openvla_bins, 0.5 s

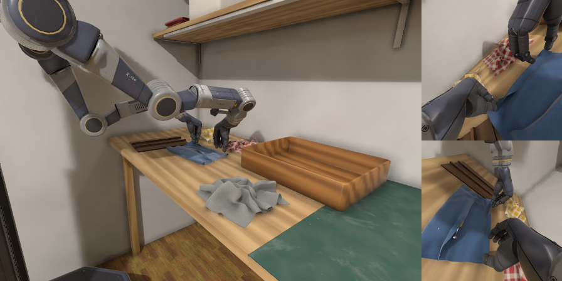R 43 27 937, -3 95 30, -47 -27 84, 34, tips 15 22 124, 21 71 126, 4 71 125, -13 72 122, -28 74 109. L -75 0 1062, 4 96 28, -88 16 -44, 0, tips 13 -44 125, 16 -56 127, 2 -47 126, -13 -47 122, -28 -48 110. Base. Camera 1070, 1 -96 -27

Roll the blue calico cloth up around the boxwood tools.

129 140 130 126 132 129 91 128 128 128 128 128 128 128 128 128 128 128 128 128 128 128 128 128 128 128 128 128 0 128 128 128 128 128 128 128 128 128 128 128 128 128 128 128 128 128 128
